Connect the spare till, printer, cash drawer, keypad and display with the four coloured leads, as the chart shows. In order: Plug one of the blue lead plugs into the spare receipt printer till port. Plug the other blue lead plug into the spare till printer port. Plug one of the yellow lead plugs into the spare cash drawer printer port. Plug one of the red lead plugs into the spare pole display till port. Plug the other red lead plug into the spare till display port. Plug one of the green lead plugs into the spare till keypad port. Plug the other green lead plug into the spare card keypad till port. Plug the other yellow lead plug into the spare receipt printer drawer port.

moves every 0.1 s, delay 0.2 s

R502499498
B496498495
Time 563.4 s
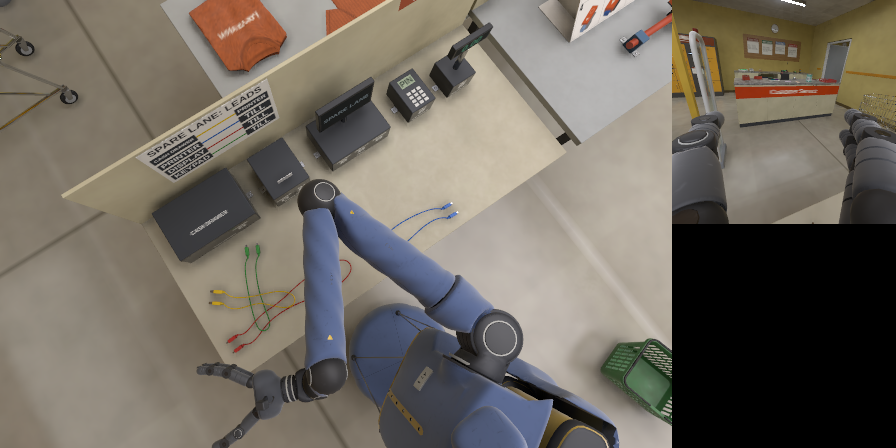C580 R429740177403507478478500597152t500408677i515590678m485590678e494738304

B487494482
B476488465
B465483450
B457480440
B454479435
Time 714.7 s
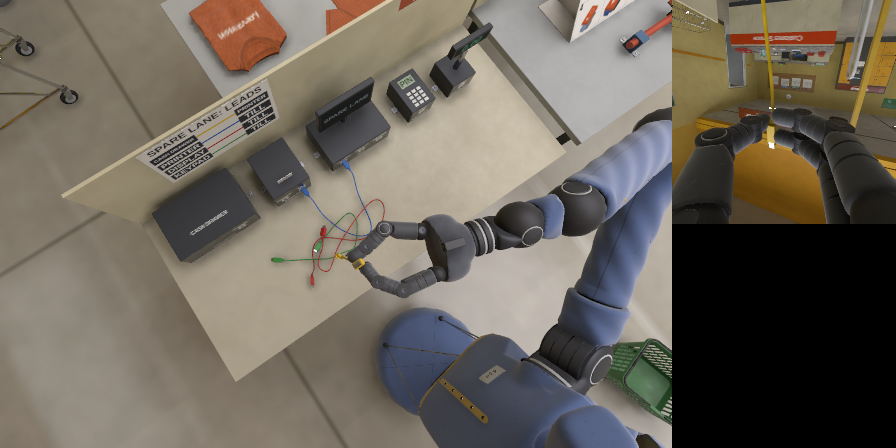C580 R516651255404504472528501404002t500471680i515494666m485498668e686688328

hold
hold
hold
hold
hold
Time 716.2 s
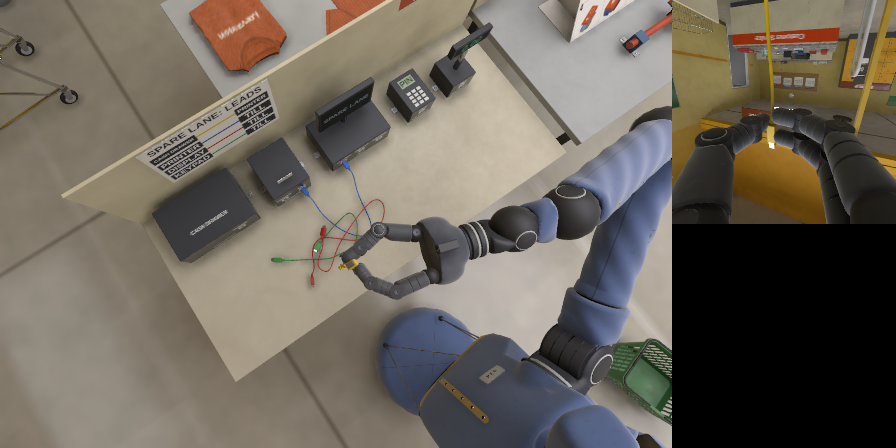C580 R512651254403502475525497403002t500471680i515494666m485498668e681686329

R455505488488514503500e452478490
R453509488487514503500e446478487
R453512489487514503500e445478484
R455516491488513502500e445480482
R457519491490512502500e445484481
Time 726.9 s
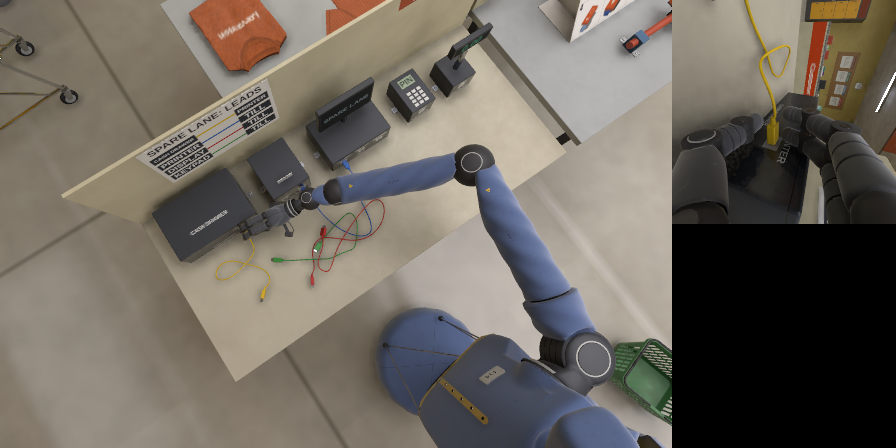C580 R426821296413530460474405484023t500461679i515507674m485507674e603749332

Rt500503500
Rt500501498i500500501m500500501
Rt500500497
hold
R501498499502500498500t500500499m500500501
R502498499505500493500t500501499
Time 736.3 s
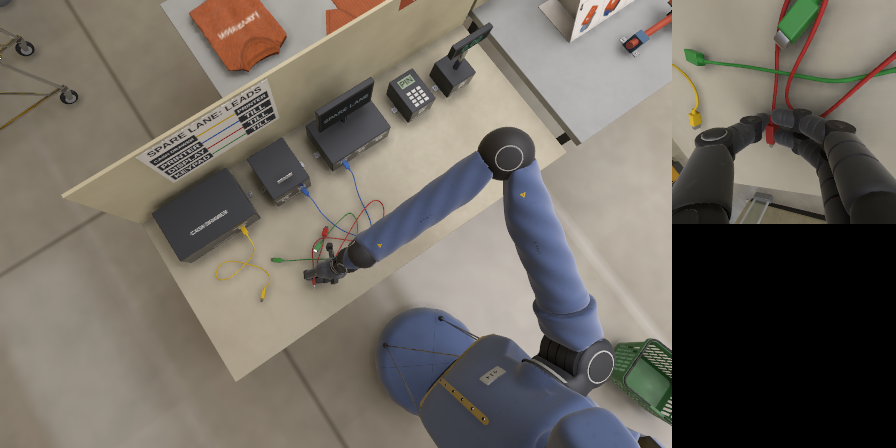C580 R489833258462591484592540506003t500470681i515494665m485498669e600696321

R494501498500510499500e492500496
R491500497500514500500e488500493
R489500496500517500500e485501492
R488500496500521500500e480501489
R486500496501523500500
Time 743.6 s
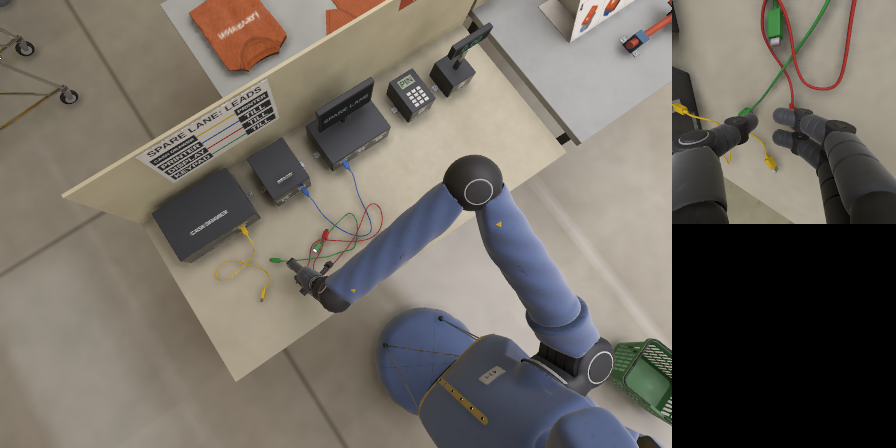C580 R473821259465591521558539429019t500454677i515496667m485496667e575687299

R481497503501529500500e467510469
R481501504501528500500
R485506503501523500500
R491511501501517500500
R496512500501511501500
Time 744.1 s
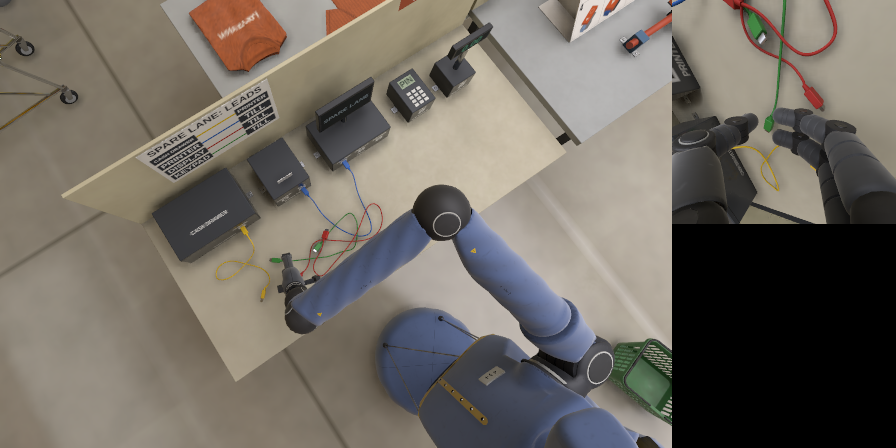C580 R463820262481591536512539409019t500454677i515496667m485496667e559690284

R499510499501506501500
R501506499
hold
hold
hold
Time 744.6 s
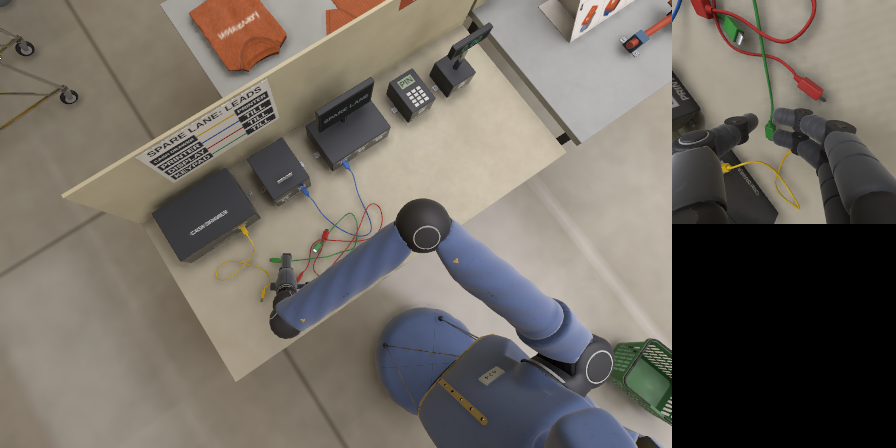C580 R461826263488591540495539408019t500454677i515496667m485496667e552697280

hold
hold
R500499500
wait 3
R495501501
R489502504
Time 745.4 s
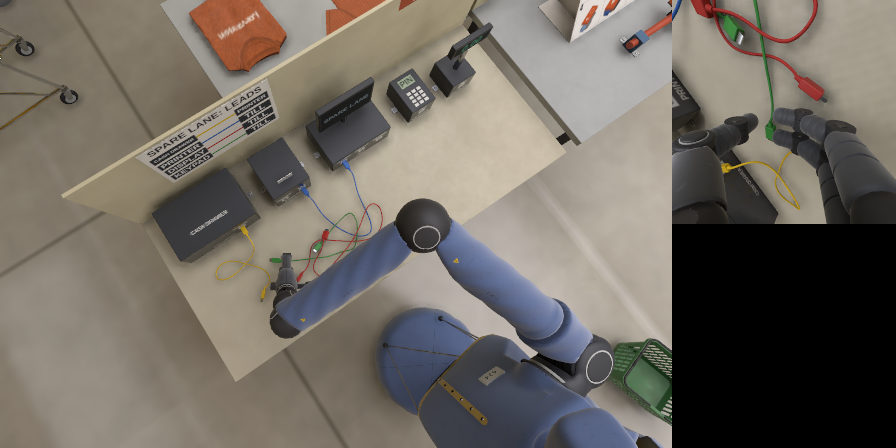C580 R461826263488591540495539408019t500454677i515496667m485496667e552697280

R488503504500500499500
R489503503500499499500
R491503502
R493502502
R495503502
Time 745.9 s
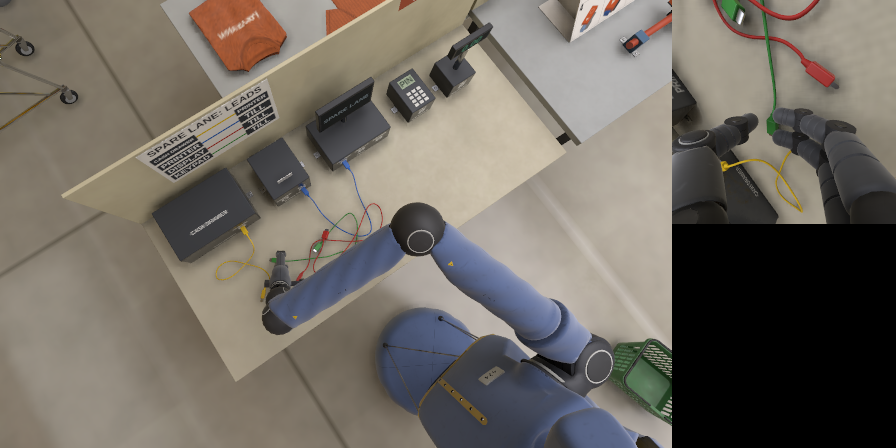C580 R456827265489591539496539408019t500454677i515496667m485496667e550699278

R495503502500499501500e497503498
R497502501e498502498
R499502500e498504499
R500504500e497508501
R500505501
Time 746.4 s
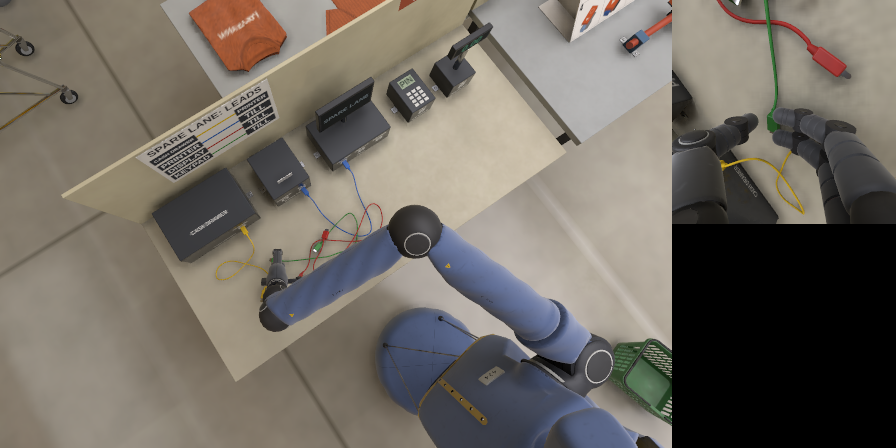C580 R453829267488591539497539408019t500454677i515496667m485496667e549700277

R500506501
R501505500
R501502499
hold
hold
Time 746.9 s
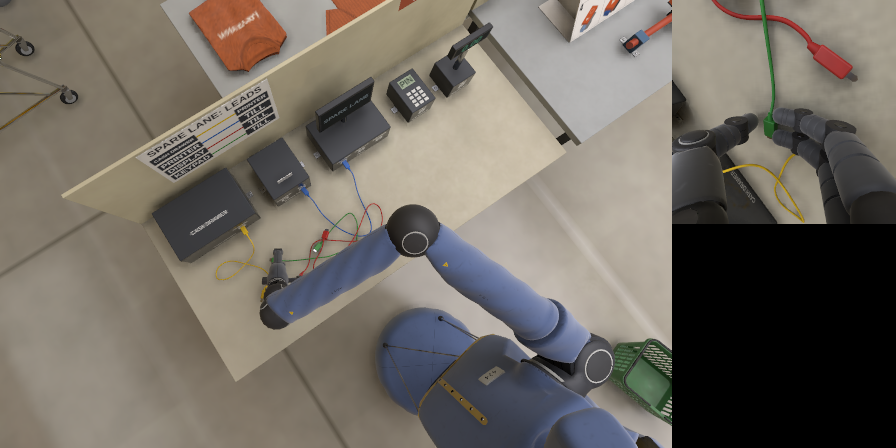C580 R453833267487591539497539408019t500454677i515496667m485496667e548703278

Rt500517500
Rt500517501i500498498
Rt500517500i500497496
Rt500517499
Rt500519497i500495495m500496498
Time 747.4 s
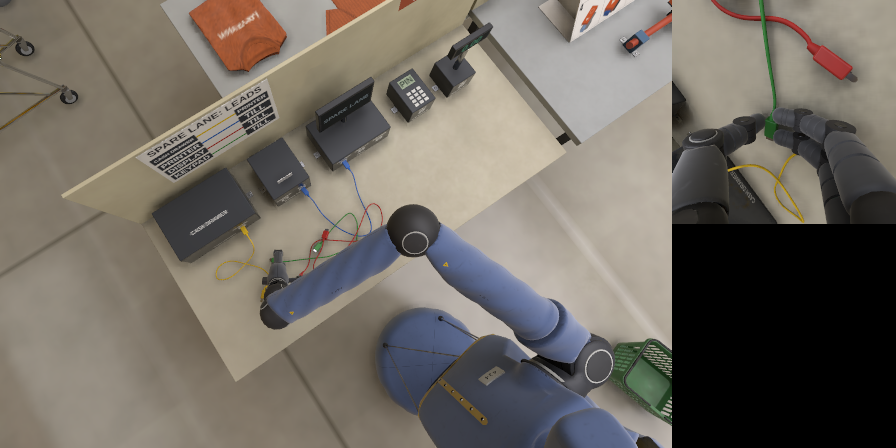C580 R453833267487591539497539408009t500465678i515495666m485498668e548703278

Rt500519497i500493495m500494497
Ri500490494m500491495
Ri500487493m500488493
Ri500488494m500486492
hold
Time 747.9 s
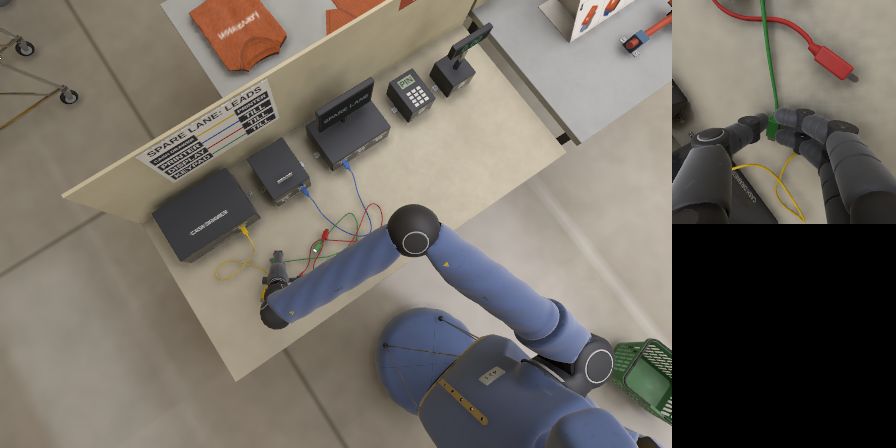C580 R453832268487591539496539408007t500468680i515497666m485499669e549703278

hold
hold
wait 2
R502491497
R505480496
R508470496500496500500
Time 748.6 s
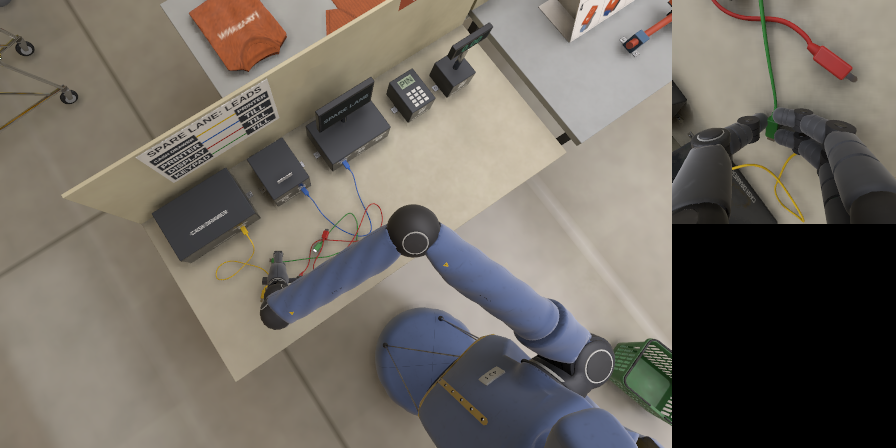C580 R453832267487591539497539408007t500467680i515496667m485498669e548703278

R512465495500491499500
R517463490500485499500e523469510
R521465483500480500500e528467513
R525473474500475500500e529473517
R528483468500471499500e529480520
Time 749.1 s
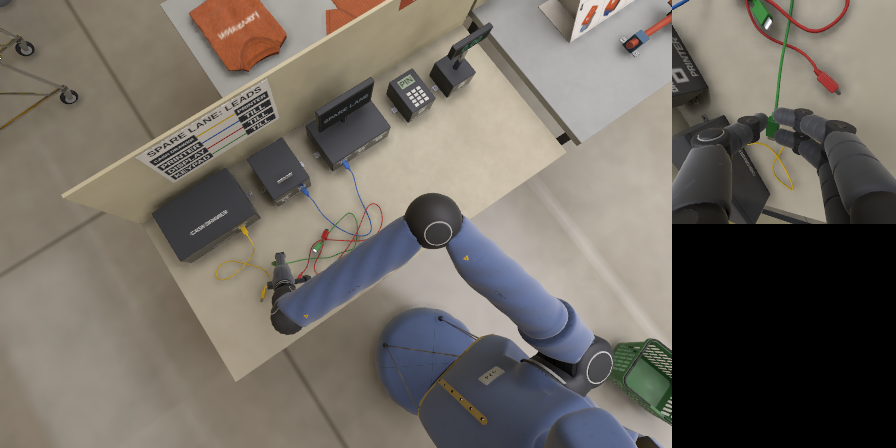C580 R459816264481591537512539409007t500467680i515496667m485498669e557690281

R529493467499470499500e527487521
R530500467499470499500
R532505468499470500500
R533510470499470500500
R533516474499473499500e520510525
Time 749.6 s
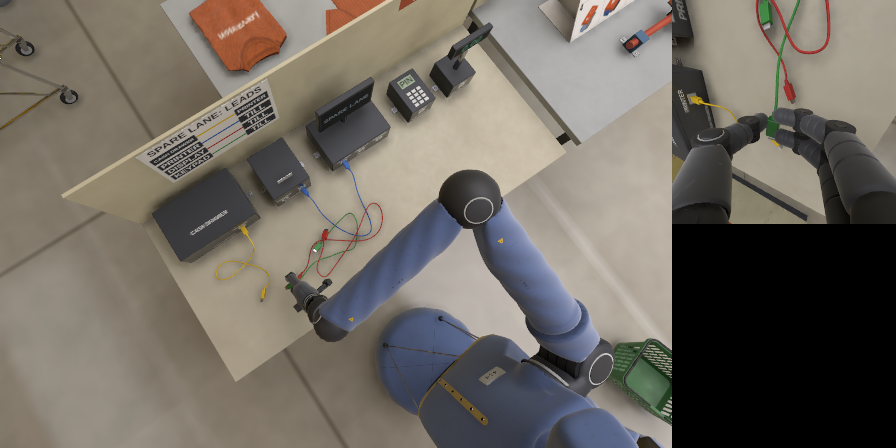C580 R474810246465591522557540428007t500468680i515496667m485498669e572679290

R529520478499477499500e514513521
R522523483499483499500
R515525489499489500500
R510528493499494500500
R507528496e493522507
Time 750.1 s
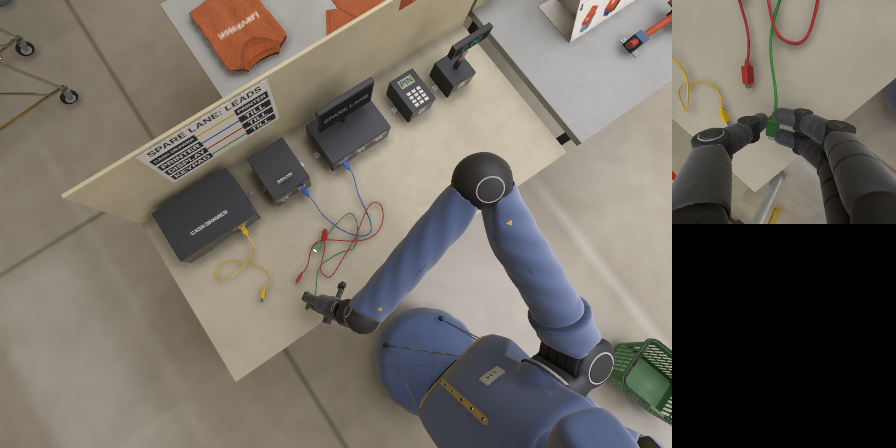C580 R489820234459591506582539458007t500468680i515496667m485498669e580683301

R504522497
R502513498
R502506499
R501501499
hold
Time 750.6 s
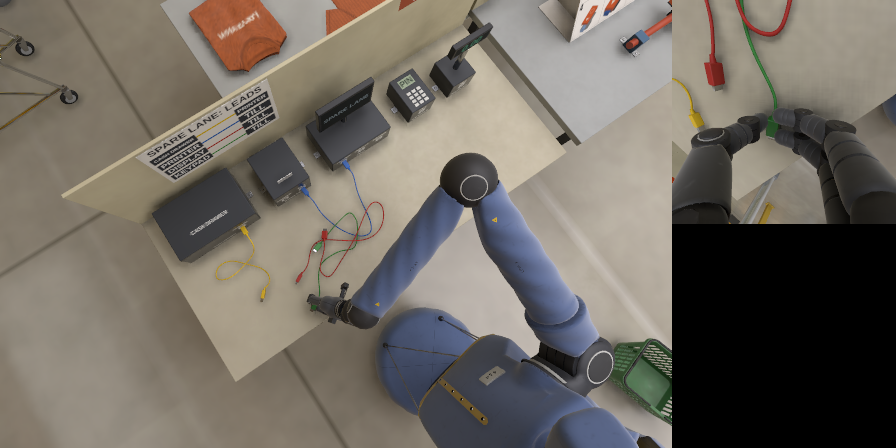C580 R492832233459591504583539460007t500468680i515496667m485498669e577692304

hold
Rt500482499i500501500m500496497
Rm500494496
Rt500482499i500503501m500494495
Rt500485497i500502501m500499499
Rt500497498i500500501m500502502
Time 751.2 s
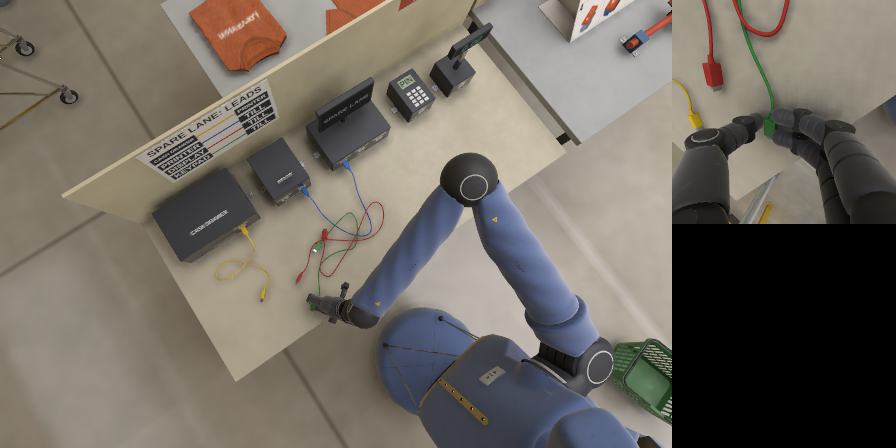C580 R492832233459591504583539460016t500456680i515495666m485494666e577693304

Rt500504498i500499500m500503503
Rt500508499m500503502
hold
Rt500503500
Rt500502500
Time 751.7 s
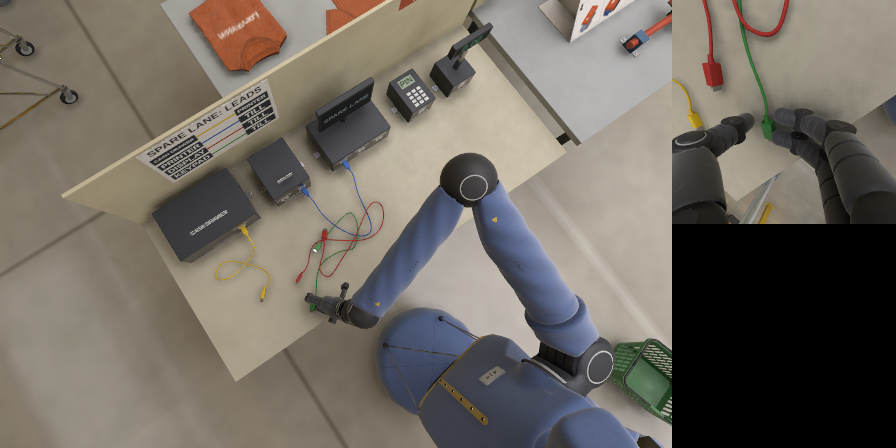C580 R492832233459591504583539460023t500450677i515496667m485495667e577693304

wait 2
R500487499
R500476499500501500500
R500475502500505499500
R500481506500511498500e502483491
R500484512500517497500
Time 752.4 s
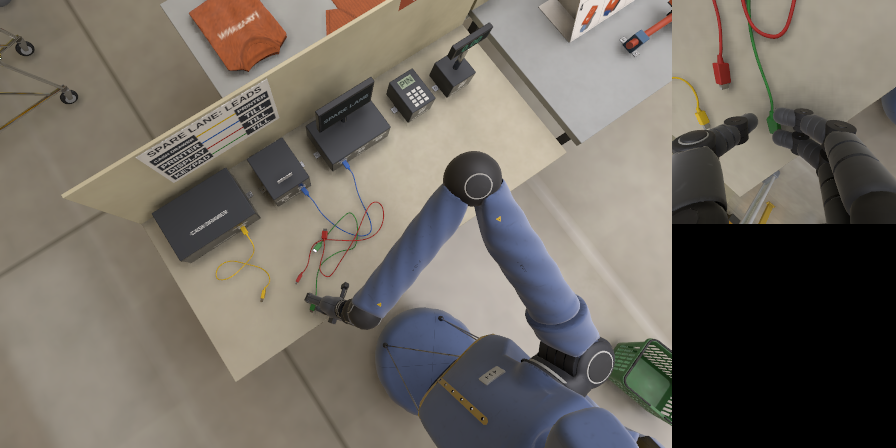C580 R492827233459591504583539460020t500454677i515496667m485496667e579689304

R500486517499522496500
R500488520499525496500
R500490521498527496500
R500491520498528496500e495495492
R500491519498529496500e494496492
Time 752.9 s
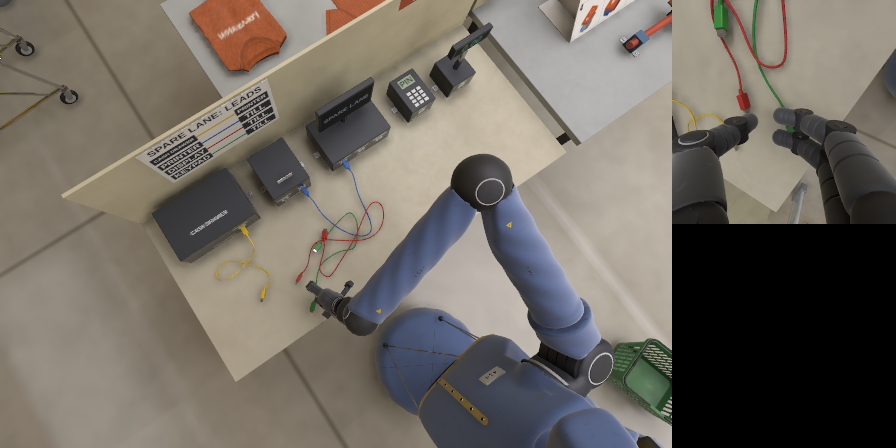C580 R492819241467593514567534434020t500454677i515496667m485496667e579682299

R500491518498529497500e495499495
R500491518497529497500e497502499
R500492518497528498500e498504501
R500492517497528498500e499505503
R500492517496528498500e500507505
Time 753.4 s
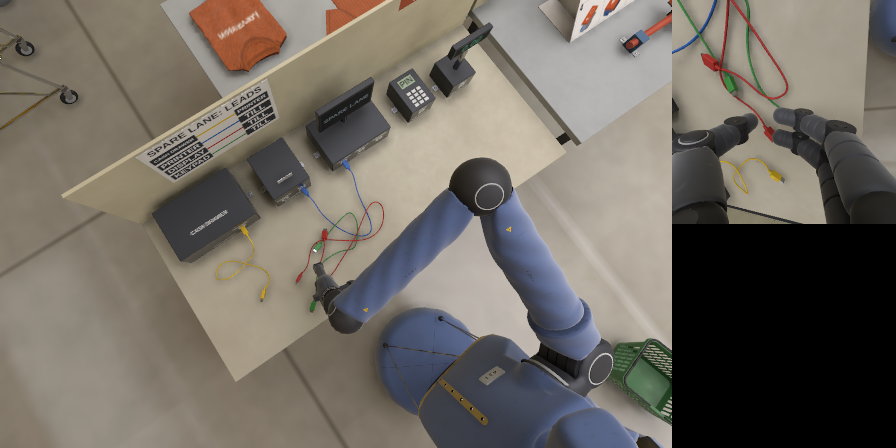C580 R493815253483596522525526407020t500454677i515496667m485496667e578680297

R500492517496528499500e502508507
R500493517496528500500e503498502
R501492517496528500500e504491498
R500491517496528500500e506497503
R501492518496528501500
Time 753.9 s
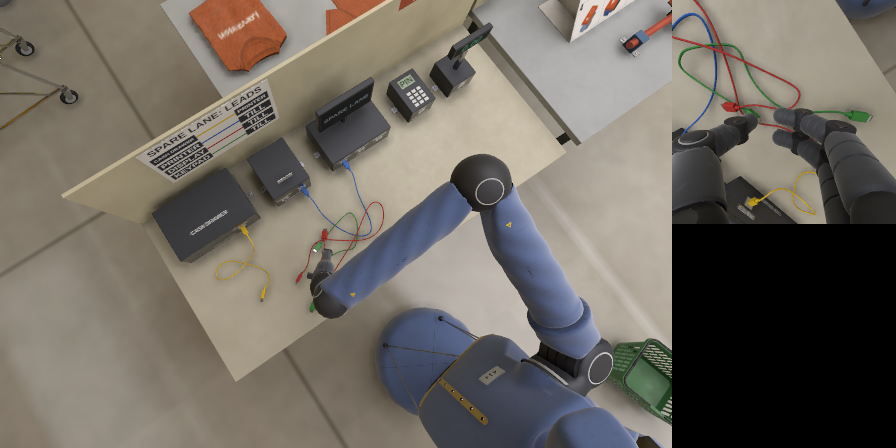C580 R494811263496598519473518405020t500454677i515496667m485496667e580681299

R501492520497528502500
R501491520497528502500e511501509
R501492520497528502500e512493505
R501492521497528503500e514499510
R501493523497527504500e516508517
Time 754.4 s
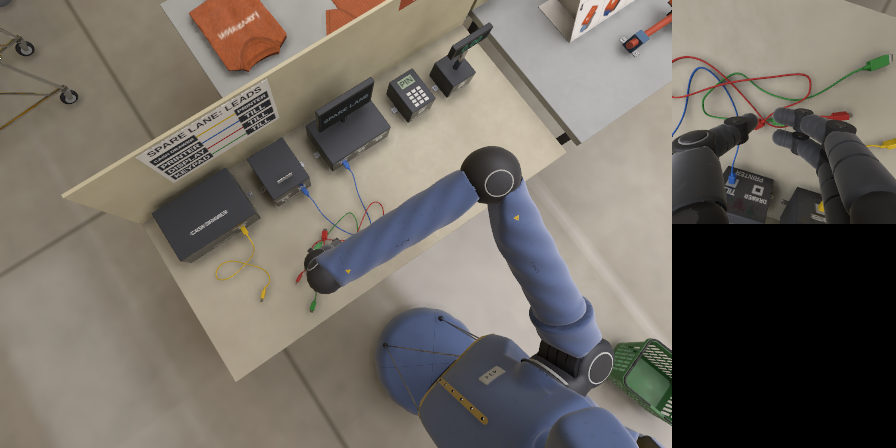C580 R494807274502599512428510431020t500454677i515496667m485496667e585681304

R502497524498525503500e516513519
R502502521498521503500e511514516
R501508513499516502500
R500511506500510501500
R500511500500505501500
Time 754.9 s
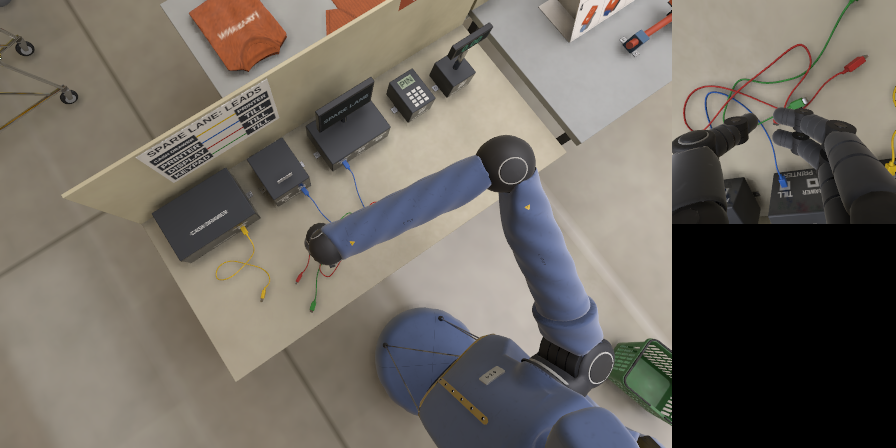C580 R495806286501600506404503473020t500454677i515496667m485496667e593684311

R500506499
hold
hold
R500499498
hold
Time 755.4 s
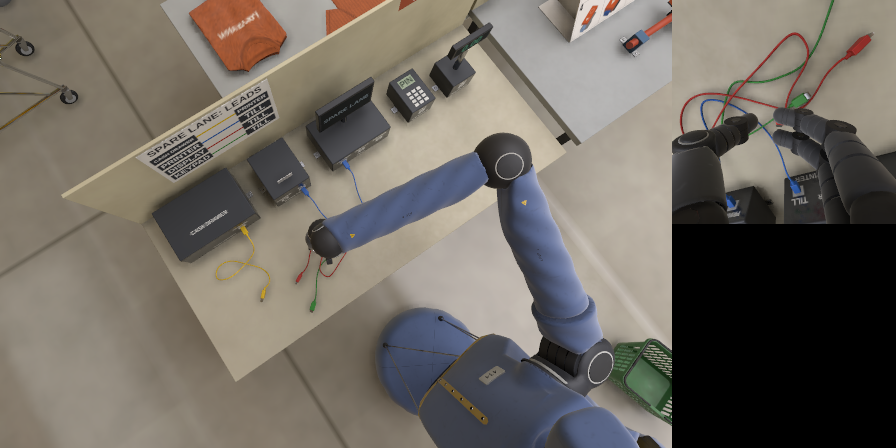C580 R495810288500600505402501483020t500454677i515496667m485496667e594688313

hold
hold
R500499498
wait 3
Rt500498501i500504503m500504503
Rt500487504i500524512m500524512
Rt500475504i500553517m500553517
Rt500464500i500571512m500571512
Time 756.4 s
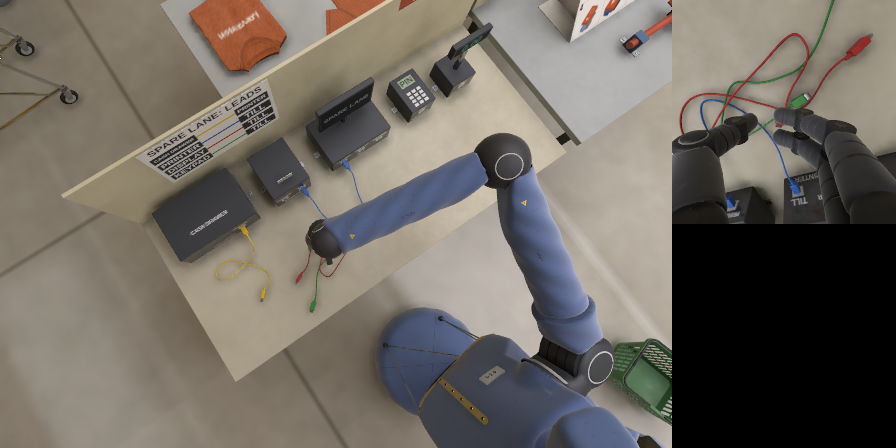C580 R495810288500600505402501482023t500452677i515498669m485498669e594688313

Rt500467496i500562501m500563501
Rt500480496i500543494m500542494
Rt500491497i500526493m500526493
Rt500496499i500514496m500514496
hold
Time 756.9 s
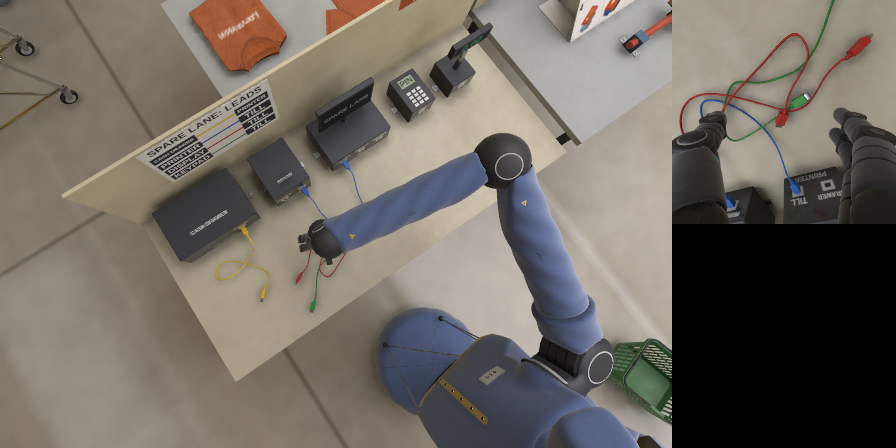C580 R495810288500600505402501482148t500410677i515581681m485580681e594688313

Rt500508500i500492500m500491500
R501498499500501500500t500513500i500488500m500488500
Ri500489500m500489500
Rt500509499i500490499m500490499
R500499499t500507499i500490499m500489499
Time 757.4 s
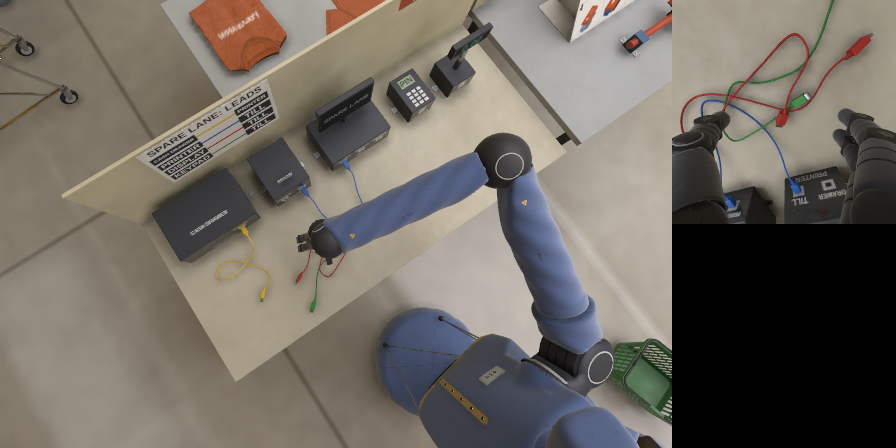C580 R495810288500600505401501483139t500418677i515579679m485579679e594688313

Rt500507500i500490500m500489500
Rt500507500i500489500m500488500
Rt500507500i500488500m500487500
Rt500508500i500489500m500488500
Rt500508500i500488500m500488500
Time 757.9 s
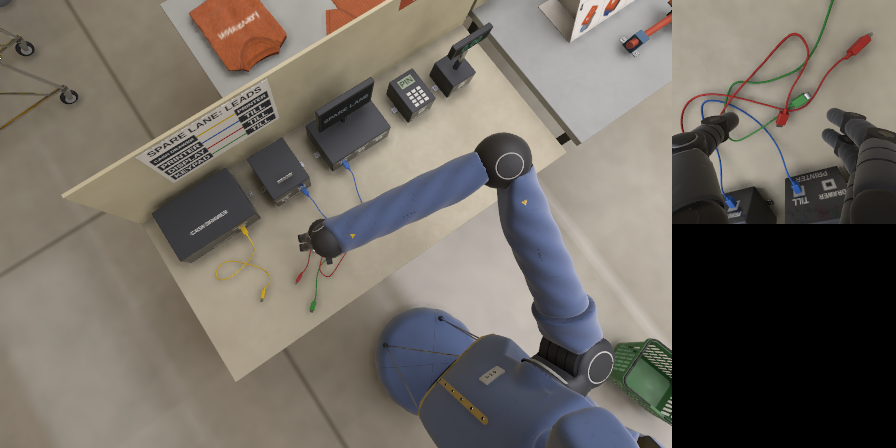C580 R495810288500600505401501483112t500429677i515564678m485563678e594688314

Rt500509500i500488500m500488497
Rt500509500i500488496m500488493
R500499499t500509500i500488489m500488487
R500501499t500509500i500487483m500488485
R500504498t500510498i500489486m500489489
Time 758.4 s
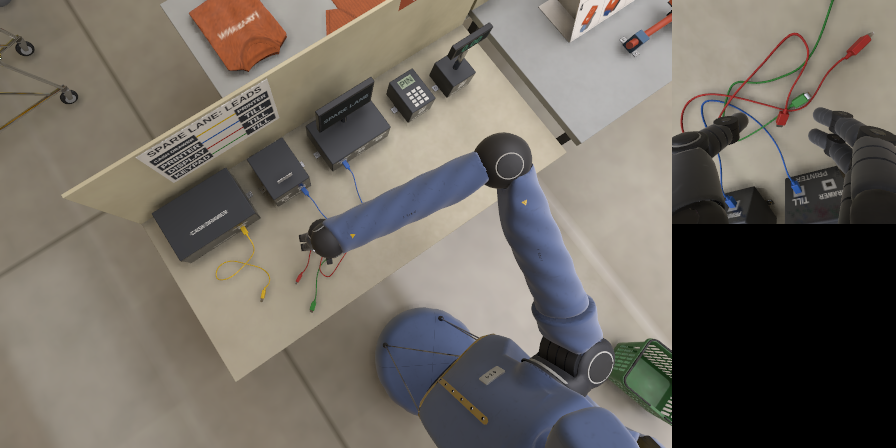C580 R495810288500600505401501483079t500442677i515545676m485543673e594688314

R500507498t500512492i500496493m500497495
R500508499t500512487i500497498m500498499
R500510499t500512485i500497500m500498500
R500511499t500510491i500499499m500499499
R500512498t500504501i500495498m500495498
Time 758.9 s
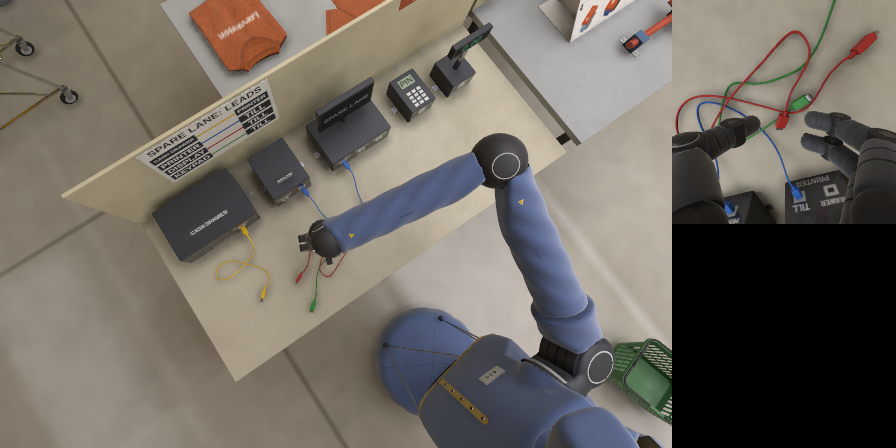C580 R495814288500600505401501483050t500460667i515533661m485532660e593690314

R500510498t500495504i500499500m500499500e497506501
R500509499t500500497
R500506499t500502495
R501505499t500505496m500501500
R500502499t500500499i500499499m500499499
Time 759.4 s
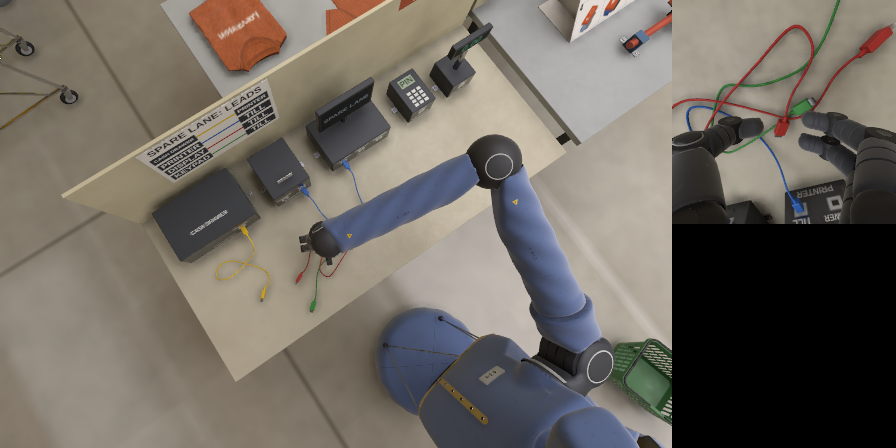C580 R495820288500600505401501483042t500465661i515530660m485529660e592693315

Rt500502500i500500499m500501500
R500499498
Ri500501501
hold
hold
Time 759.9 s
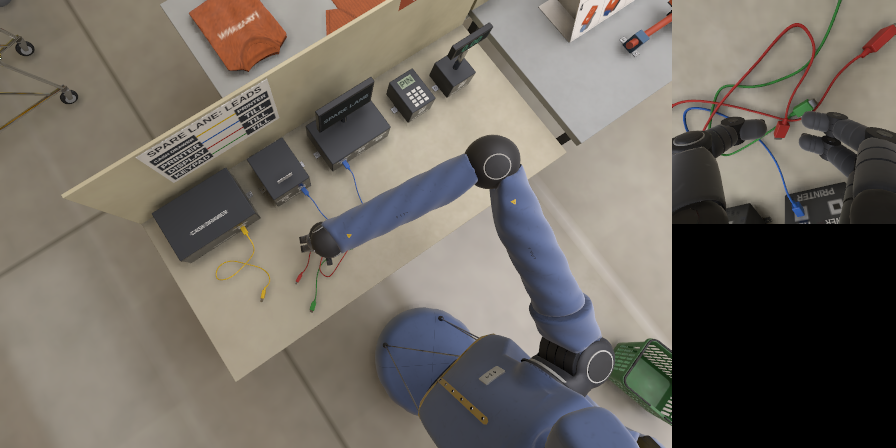C580 R495821288500600505401501483039t500468659i515530659m485530660e591694315

R500502504501503498500
R500505509501506497500
R499506510500507496500
R499505509500507495500
R499505508501508495500
R499505506501508496500
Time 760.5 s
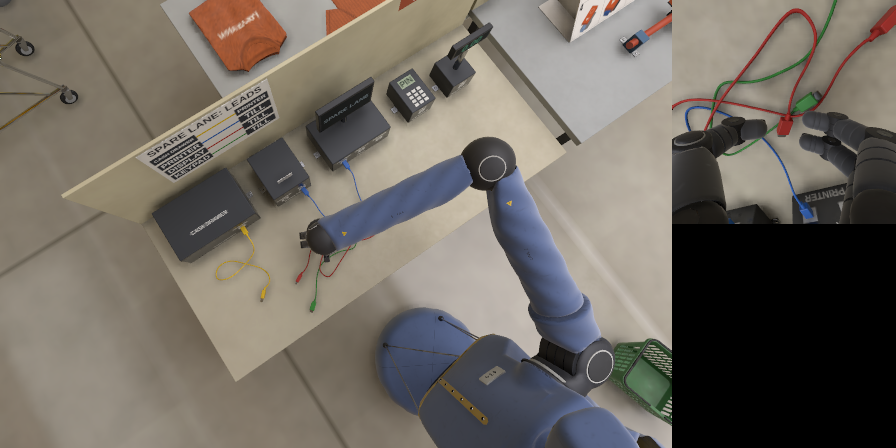C580 R496824291505600505401505490039t500468659i515530661m485530660e589696315

R499505505501507496500
R499505504501507496500
R500506503501506496500e487502491
R500505503500504497500e488498490
R499504501500502498500e491498492
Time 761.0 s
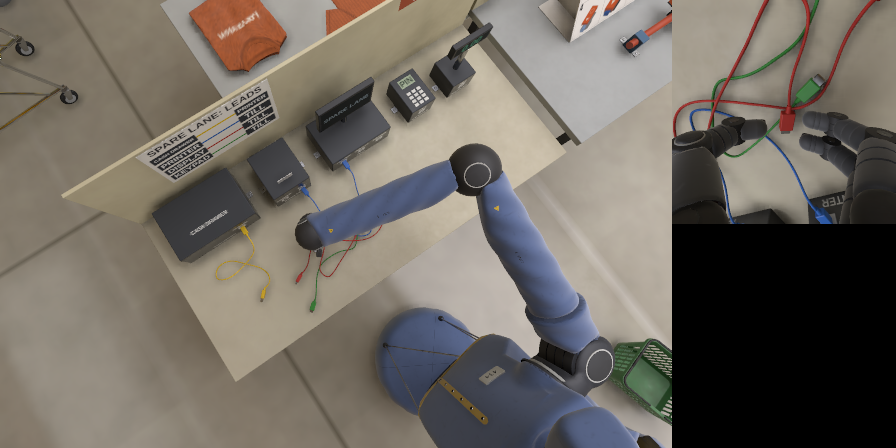C580 R495827295514599504401513504039t500468659i515530661m485530660e583700312

R500505501e494499495
R501506500e496501497
R500505499
R500505498
R500504498
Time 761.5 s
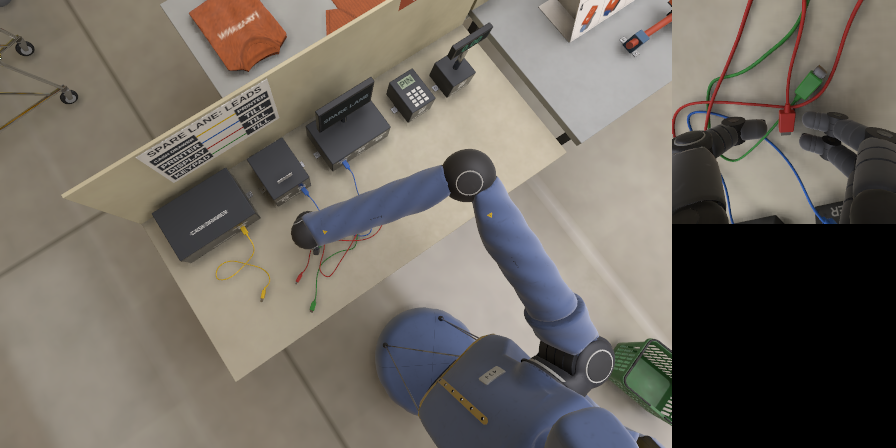C580 R495831297517598504402517508039t500468659i515530661m485530660e579698308

hold
hold
hold
Rt500505499i500494499m500495500
R500499499
Rm500495500
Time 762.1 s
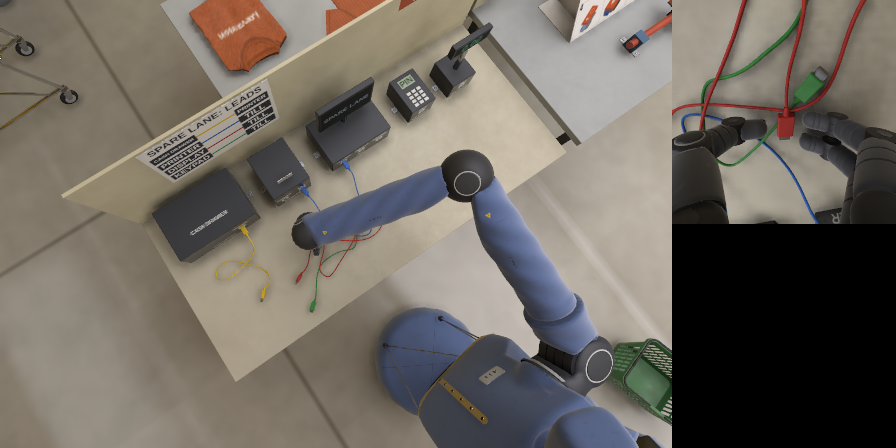C580 R495833297517598504402517508039t500469659i515530661m485530660e579699309

Rt500503500i500495500m500495500
Ri500495500m500495500
Rt500502500m500495500
Rt500503500i500495500m500495500
Rt500504500i500495500m500495500
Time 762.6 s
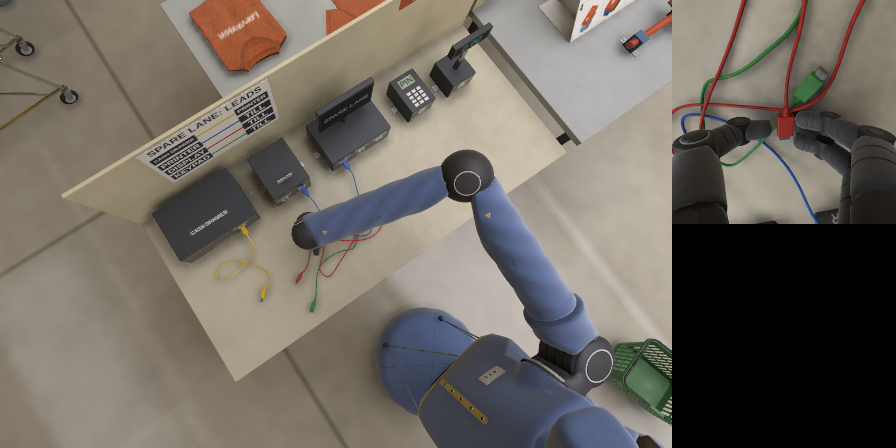C580 R495833297517598504402517508025t500474659i515522660m485522660e579699309

Rt500504500i500495500m500495500
Rt500504500i500495500m500495500
Rt500500499i500499500m500499500
Rt500503498i500497499m500498499
Rt500506497i500495498m500495498
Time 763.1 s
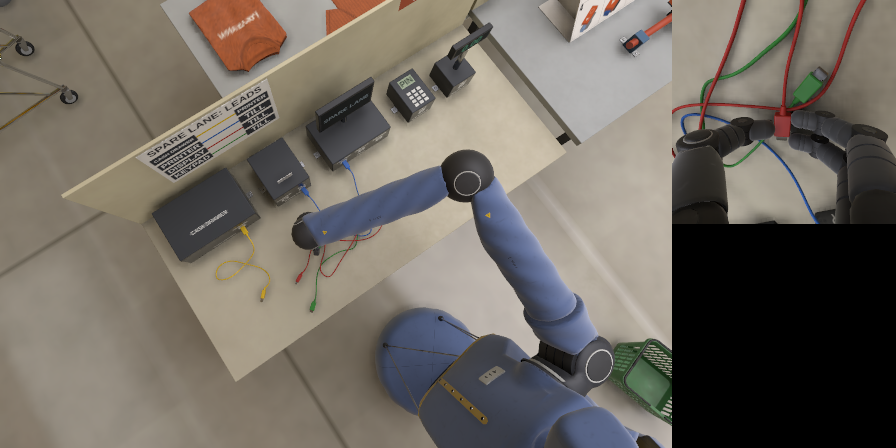C580 R495833297517598504402517508016t500478659i515517661m485516661e579699309

Rt500508497i500494497m500494497
hold
hold
hold
hold
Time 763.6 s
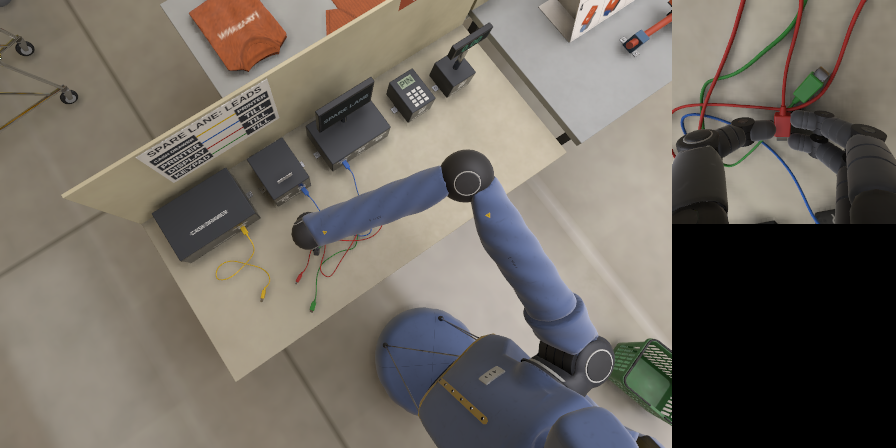C580 R495833297517598504402517508015t500479658i515516660m485516660e579699309

hold
R498491500500499501500
R495484501500496502500
R490485504500490503500
R484492508500485504500
R480497511500482505500e497498497
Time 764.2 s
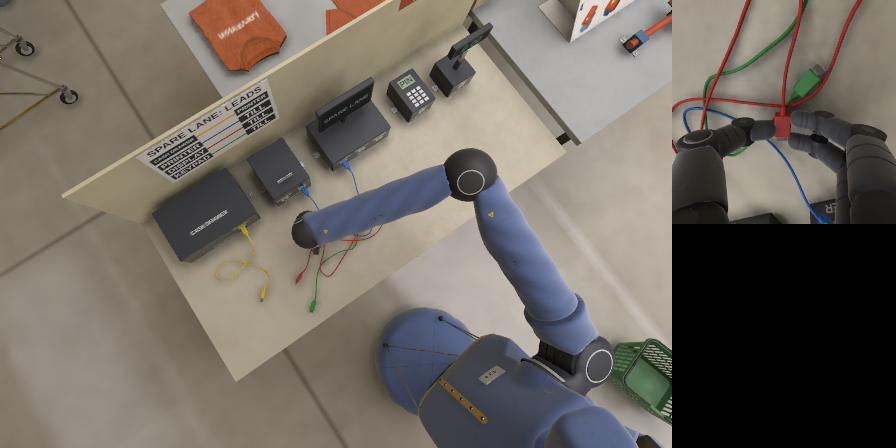C580 R494829298515599504401515504015t500479658i515516660m485516660e580697309

R480499511500482506500e498498498
R483502509500485505500
R488506506500489504500
R493510503
R497511501
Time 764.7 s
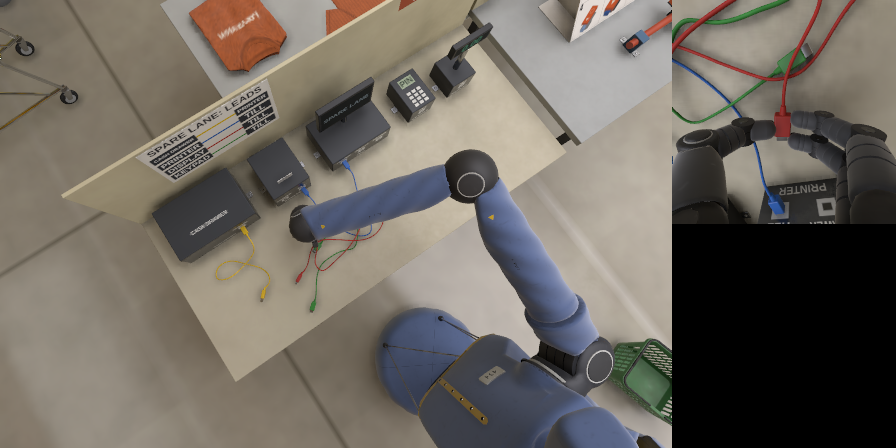C580 R484829303505600507404506474015t500479658i515516660m485516660e579695307

R499507500
hold
hold
R500498498
hold
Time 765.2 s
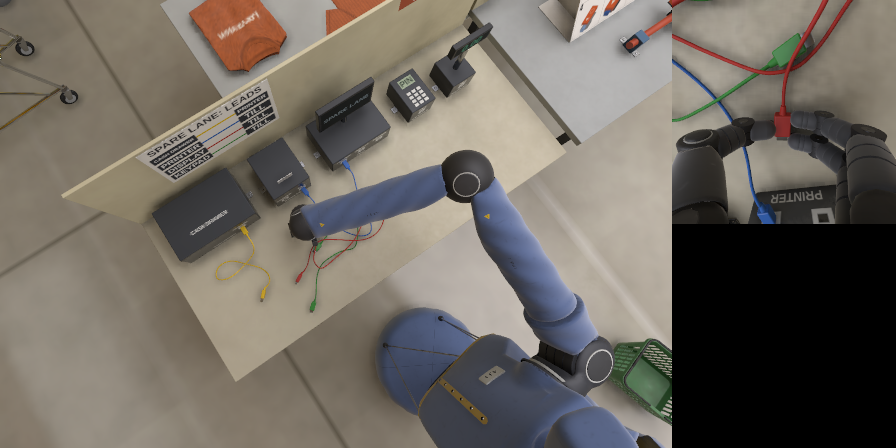C580 R482833304503600507404505471015t500479658i515516660m485516660e578698308

hold
R500499499
hold
Rt500506498i500495498m500495498
Rt500503499i500498499m500498499
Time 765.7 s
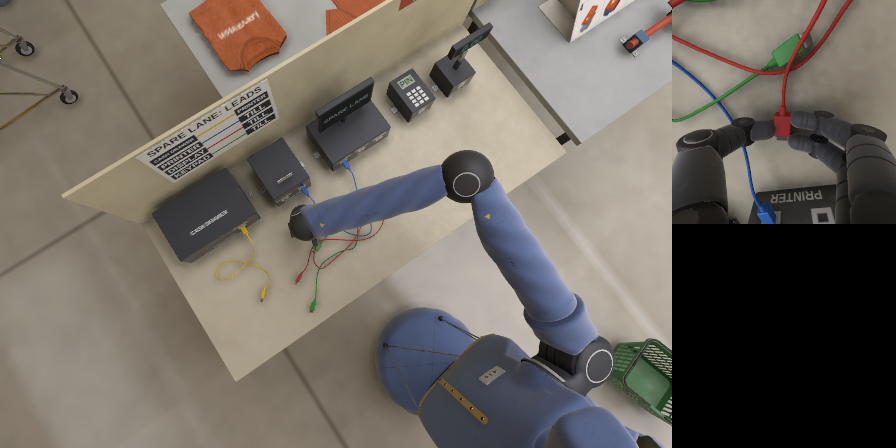C580 R482833304503600507404505472015t500479658i515516660m485516660e578698308

Rt500499500i500501500m500501500
Rt500498500i500502500m500502500
Rt500497500i500503500m500503500
Rt500496500i500504500m500504500
Rt500492500i500509500m500510500
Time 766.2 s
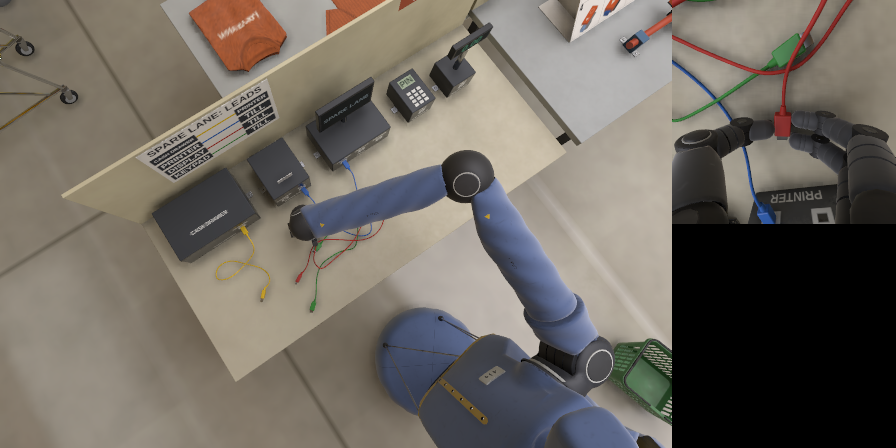C580 R482833304503600507404505472018t500477659i515518660m485518661e578698308

Rt500495500
hold
hold
hold
hold
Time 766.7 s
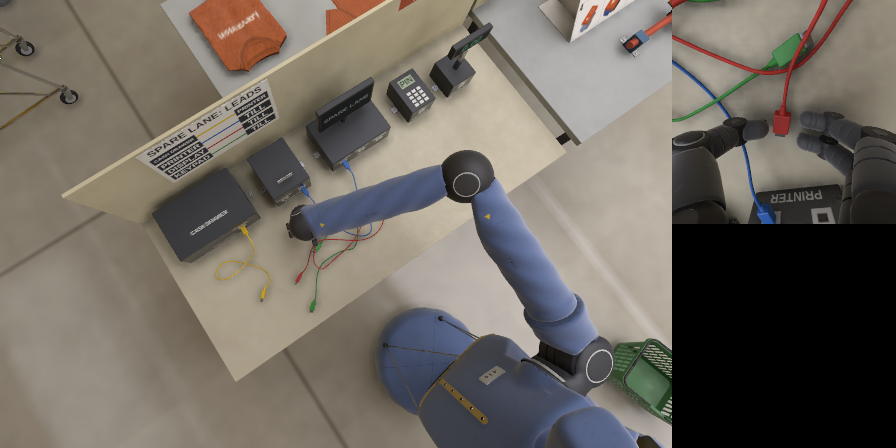C580 R482833304503600507404505472034t500470659i515527661m485528661e578698308

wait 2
R502498497497497500500
R503498494494495501500
R504498494493494501500
R504499494492494501500
R502500495493496500500
R502501495496497500500
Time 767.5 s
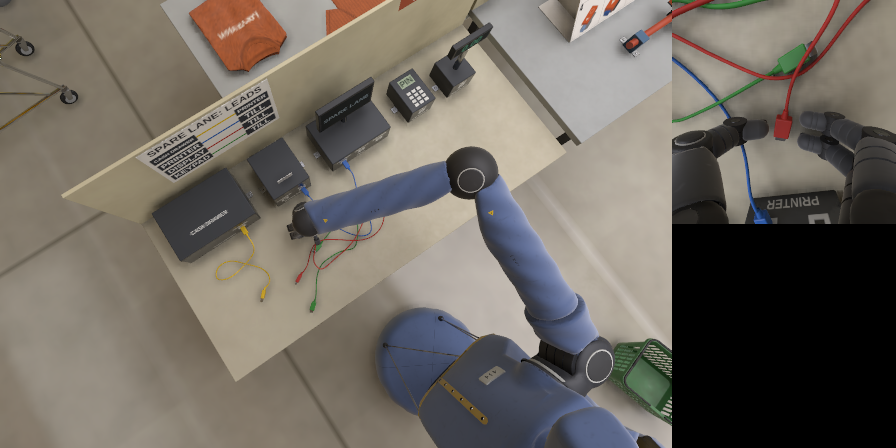C580 R483833303502600500406502465035t500470659i515527661m485528661e581699311

R500501496498498500500
hold
R500499499
hold
hold
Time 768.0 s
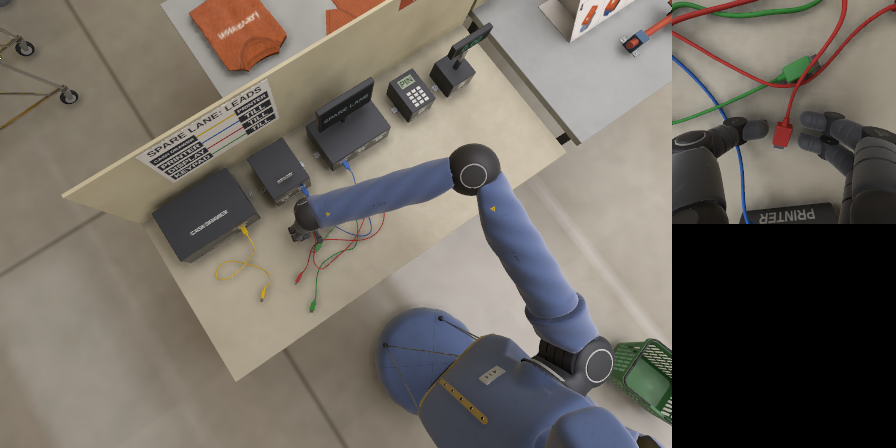C580 R484834301502600493408499461035t500470659i515527661m485528661e583701313

hold
Rt500506500i500494500m500494500
hold
Rt500506500
Ri500494500m500494500
Rt500502500i500494500m500494500
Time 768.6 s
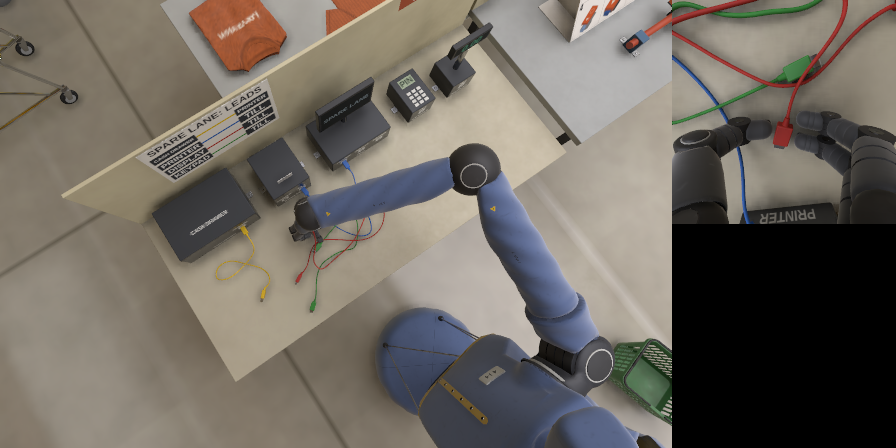C580 R484834301502600493408499461025t500475659i515523661m485523661e583701313

Rt500502500i500494500m500494500
Rt500503500i500494500m500494500
Rt500504500i500494500m500494500
Rt500499499i500498499m500499499
Rt500507496i500494496m500494496
